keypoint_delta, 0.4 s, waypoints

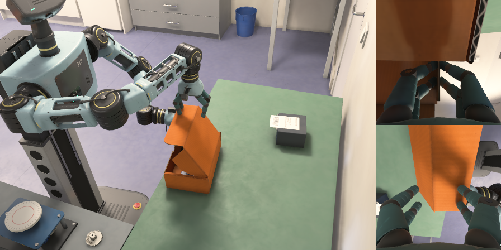R -34 742 937, 0 100 0, -97 0 25, 71, tips 19 -43 131, 19 44 131, -19 46 131, -19 -43 131. L -15 839 983, 98 7 -21, 21 2 98, 0, tips 19 6 130, 19 -6 130, -19 -7 130, -19 5 129. Base. Camera 1770, -4 65 75, 100 7 0

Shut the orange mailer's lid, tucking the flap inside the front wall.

R497503501496500500505501498t500500500i500499500m500496500r500500500 L497500501501500505499499496t500503500i500497500m500496500r500503500 B500500500
